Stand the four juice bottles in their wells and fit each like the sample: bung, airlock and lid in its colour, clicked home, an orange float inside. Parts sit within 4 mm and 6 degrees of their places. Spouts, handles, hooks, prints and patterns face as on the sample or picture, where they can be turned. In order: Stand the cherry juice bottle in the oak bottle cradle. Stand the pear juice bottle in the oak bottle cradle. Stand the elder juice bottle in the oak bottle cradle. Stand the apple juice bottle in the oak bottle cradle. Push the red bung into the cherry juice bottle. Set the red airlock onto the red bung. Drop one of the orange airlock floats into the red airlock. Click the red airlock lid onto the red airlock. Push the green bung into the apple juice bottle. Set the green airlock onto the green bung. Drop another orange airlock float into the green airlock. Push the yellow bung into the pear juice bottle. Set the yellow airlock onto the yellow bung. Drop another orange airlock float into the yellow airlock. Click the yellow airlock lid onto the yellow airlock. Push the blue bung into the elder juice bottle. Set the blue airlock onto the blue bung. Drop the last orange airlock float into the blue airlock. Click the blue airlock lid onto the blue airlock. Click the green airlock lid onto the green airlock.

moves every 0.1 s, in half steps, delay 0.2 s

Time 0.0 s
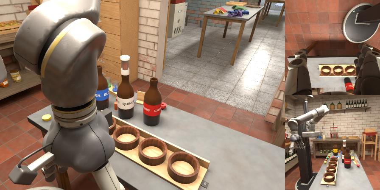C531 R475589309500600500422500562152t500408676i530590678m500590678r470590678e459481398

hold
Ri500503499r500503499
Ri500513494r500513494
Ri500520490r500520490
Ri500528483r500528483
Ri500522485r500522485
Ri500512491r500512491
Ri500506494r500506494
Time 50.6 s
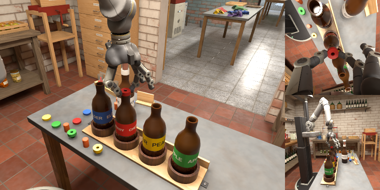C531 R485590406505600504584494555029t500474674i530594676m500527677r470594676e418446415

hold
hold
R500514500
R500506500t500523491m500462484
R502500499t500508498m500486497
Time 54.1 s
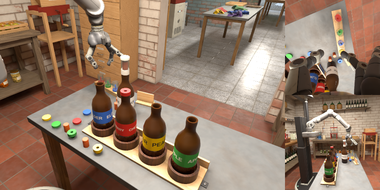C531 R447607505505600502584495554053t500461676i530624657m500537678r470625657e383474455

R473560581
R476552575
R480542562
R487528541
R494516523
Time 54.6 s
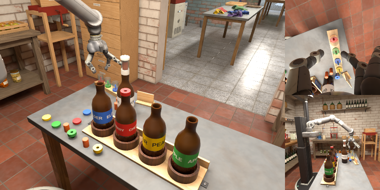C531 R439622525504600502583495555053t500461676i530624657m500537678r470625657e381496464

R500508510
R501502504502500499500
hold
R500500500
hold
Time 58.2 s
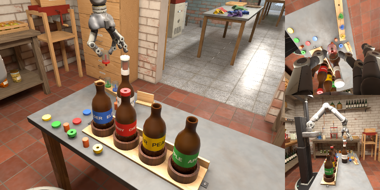C531 R458579477505600504584493554030t500473675i530598676m500526677r470594676e384451438

R538462404
R539468401
R540474400
R540480400e518482463
R541488397
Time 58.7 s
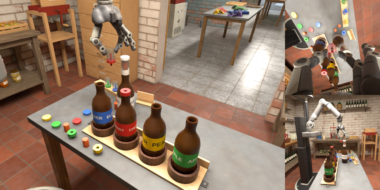C531 R468567450505600504584494554030t500473675i530598676m500526677r470594676e389440422

R539494398
R542502399
R540508400
R535512413
R531514428
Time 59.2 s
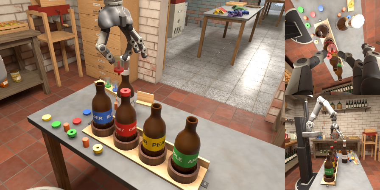C531 R479566421505600504584494554030t500473675i530598676m500526677r470594676e397436412

R521514452
R511512473
R504508488
R501502494
R502500499499500498500
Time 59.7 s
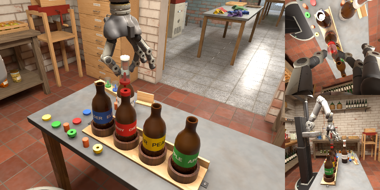C531 R485569407505600504584494554030t500473675i530598676m500526677r470594676e406437409

hold
hold
hold
R500508500
R500518500e509510513
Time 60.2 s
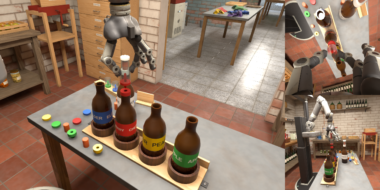C531 R485570406505600503584494554030t500473675i530598676m500526677r470594676e406437409

R500524500
R498524501
R499524498
R500524500
R500526500
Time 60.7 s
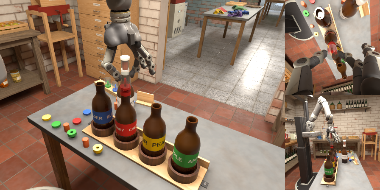C531 R485575406505600503584494554030t500473675i530598676m500526677r470594676e408440411

R499528498
R500534500
R500536500
R500536500
hold
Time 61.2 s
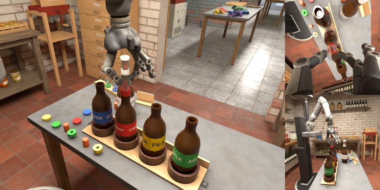C531 R485578406506600503584493554030t500473674i530598676m500526676r470594676e411441412

hold
R500516500
R500506500t500523491m500463484
R500500500t500508498m500486497
R499496498t500499500m500500501
R499498498t500499500m500502500
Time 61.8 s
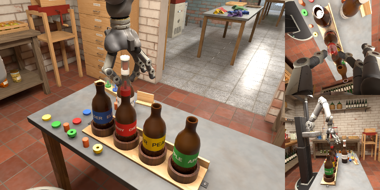C531 R485579407506600503584494555030t500473674i530598676m500526676r470594676e411441412

Rt500498499m500502499
R500488500t500497499m500503499
R500472500t500491500i500513492m500508500r500514493
R500462500t500491501i500520487m500508501r500517491
R498462501i500520487m500506501r500521488
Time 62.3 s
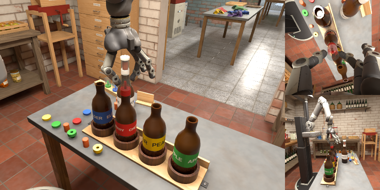C531 R485578406505600503584494554036t500470674i530598676m500530677r470594676e410441412

R489476505t500496501i500515489m500502501r500515490
R475490513t500498501i500509493r500512491
R454500522501496502500r500509493e469488497
R435508532501490502500t500503500i500503497m500496500r500506495
R419518541501480502500t500504500m500495500
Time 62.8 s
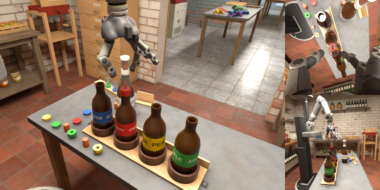C531 R482570408505600503584494554053t500461675i530622660m500537678r470618662e404436408

R411526544502474503500t500505500m500495500
R410536542503470505500m500495499
R413546540503468505500t500514497i500495504m500480494r500500499
R420556535505468504500t500505499i500499501m500492498r500503497
R425568529503468505500t500499501i500501499m500504502r500505496
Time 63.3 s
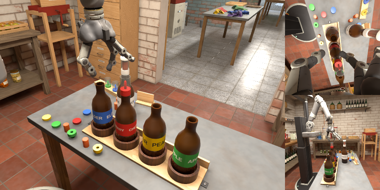C531 R461576418502600506572494570044t500465676i530624657m500532678r470621660e395432405

R434578521503470505500r500505496
R441584516505470507500m500508502r500505496e554532536
R447590507505468507500
R452592501503470505500t500499500
R459582497503474505500e587548511
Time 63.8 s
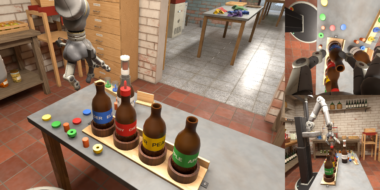C531 R440595426496600508548495588040t500467676i530624657m500530678r470623658e402437412

R465570495503476505500e588546498
R471562496502480503500e592546478
R478546496501488502500e584538464
R482534495501492502500e577534450
R483528497501494502500e580536436
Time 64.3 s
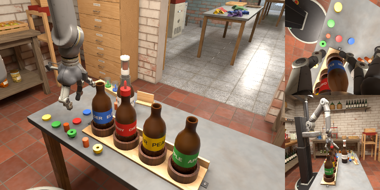C531 R429617426490599508524495597041t500467676i530624657m500531678r470624657e425451414

R484526499501496502500e577542433
R486526497501494502500e565542443
R486528500503494501500e553544461
R477538499501496502500e561562461
R468552495e572586456
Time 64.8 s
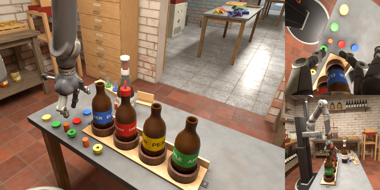C531 R424626425488599507518495598042t500467676i530624657m500531678r470624657e445461400

R472546498e558580465
R481530501502500499500e534552479
R490516500e517528489
R494506499e508512494
Re503504498
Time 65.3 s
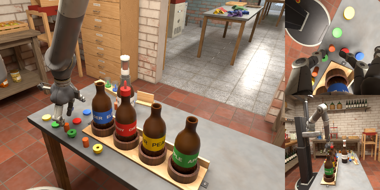C531 R418637424487599507516495599042t500467676i530624657m500531678r470624657e460479392

hold
hold
R500518500t500502500m500499500
R502536499t500510500m500490500
R502536499t500512500m500488500
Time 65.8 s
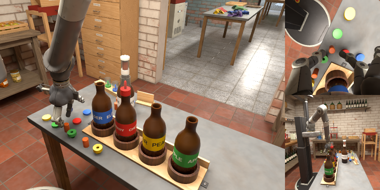C531 R417637424487599508516494599042t500467676i530624657m500531678r470624657e461481391

R500528500t500508500m500493500
R500516500t500504499i500499501m500495499r500499501
Rt500506498i500494505m500491497r500495504
Rt500509497i500493506m500487495r500493506
R499496498i500492506m500488496r500493506
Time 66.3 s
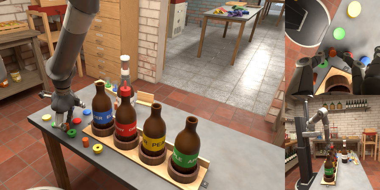C531 R417645424487599508516494599023t500476676i530624657m500522678r470624657e464490391

R500484500i500492506r500492506
R501468502i500492506r500492506
R510448500i500492505r500492506e471432503
R519436499i500492505r500492505
R521442498i500492505r500493504e452416511
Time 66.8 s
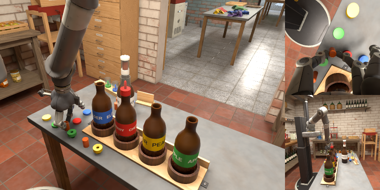C531 R417642424487599508516494599019t500477675i530613666m500520677r470614666e463486391

R519454499i500492505r500496502e452432516
R517462496i500492505r500495503
R517462496i500492504r500494503
R517464496
R515472497
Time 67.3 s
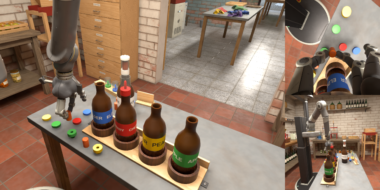C531 R423627424487599508516494599019t500478675i530601673m500520677r470605672e450465394

R514476500500498500500i500498501r500496502
R513478498
R511478498
R511480495
R512480497
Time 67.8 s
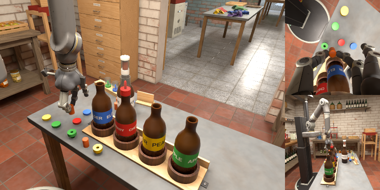C531 R427619423487599508515493599019t500478675i530595676m500520677r470597675e430452411

R512478497
R515472494
R532448490
R548424484
R554416480
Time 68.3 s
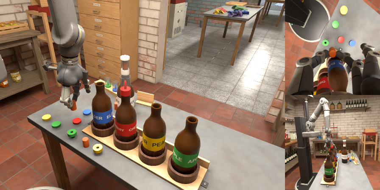C531 R430612422487599508515494599019t500478675i530595676m500520677r470596676e420447414

R558418475498498501500
R562420474
R565422475
R568426473
R573430472
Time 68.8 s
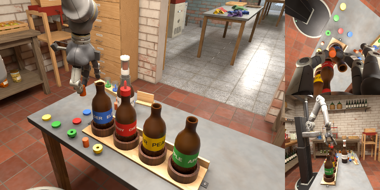C531 R445590416487599508514494599019t500478675i530595676m500520677r470596676e406436405

R580434475499498498500
R582440475
R585446478
R585452483
R578464490
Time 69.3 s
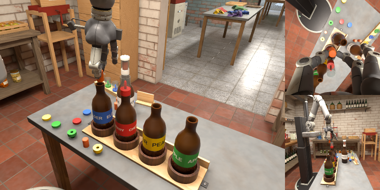C531 R465571409488599508513494599019t500478675i530595676m500520677r470596676e404433398

R564478495
R542492498500500500500
R524500500e516512513
R511502502
R506500501
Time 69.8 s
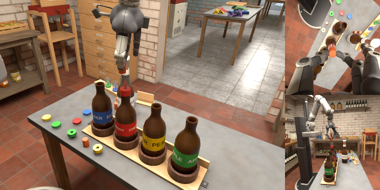C531 R484562406487599508513494599019t500478675i530595676m500520677r470596676e413437400

hold
hold
hold
R498502501
R497512499
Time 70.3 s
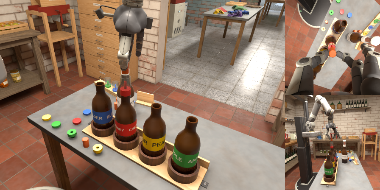C531 R486562406487599508513494599019t500478675i530595676m500520677r470596676e414438401

R497522499
R501530504
R500532507
R501526504
R500518500t500506498m500492497r500499500
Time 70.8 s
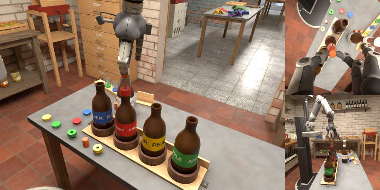C531 R486568407487599508513494599019t500478675i530595676m500520677r470596676e416439402

R500510500t500502499m500497499
Rt500499500m500501500r500501500
Rt500498500m500502500r500501500
R499496498t500496500m500503500
R499490498t500495500m500504500
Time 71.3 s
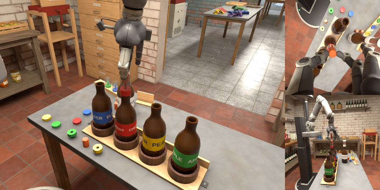C531 R486571407487599508513494599022t500477676i530595676m500522677r470596676e418441404

R500486500t500491500i500514492m500508500r500514492
R500482500i500519489r500521487
R500480500i500523485r500520487
R500486500i500517488r500514490
R500496500i500511492r500509492
